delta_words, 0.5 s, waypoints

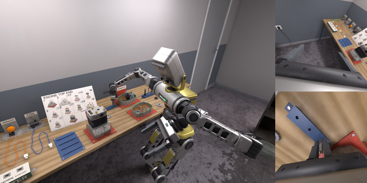R -225 854 1303, 0 100 0, -18 0 98, 15. L 61 472 442, -80 58 -15, -19 0 98, 110. Base. Camera 893, 2 47 88, 100 -4 0

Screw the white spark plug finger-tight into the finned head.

R right 5 up 87 near 35 ccw 28 close 15 L right 0 B500500500
